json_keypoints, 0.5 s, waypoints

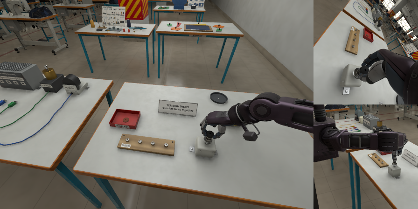R 457 -161 117, -1 -1 -100, 49 87 -1, 20, tips 13 23 104, 20 55 105, 5 56 106, -8 34 54, -18 33 49. Base. Camera 134 5 540, 74 7 -67, 9 -100 0
{"arm": {"points": [458.4, -160.4, 237.0, 447.7, -178.9, 117.2, 467.0, -144.1, 116.7], "thumb": [12.7, 23.0, 104.1], "index": [19.9, 54.7, 104.9], "middle": [5.1, 56.1, 105.8], "ring": [-8.1, 34.4, 54.2], "little": [-17.8, 32.8, 49.2]}, "base": [0.0, 0.0, 0.000]}

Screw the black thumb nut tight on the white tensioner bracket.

{"arm": {"points": [458.5, -160.5, 237.5, 446.1, -162.4, 117.6, 469.9, -159.0, 117.5], "thumb": [14.3, 39.4, 99.4], "index": [18.9, 45.7, 102.0], "middle": [4.5, 45.5, 101.9], "ring": [-8.1, 34.3, 50.4], "little": [-17.4, 32.8, 45.5]}, "base": [0.0, -0.1, 0.000]}
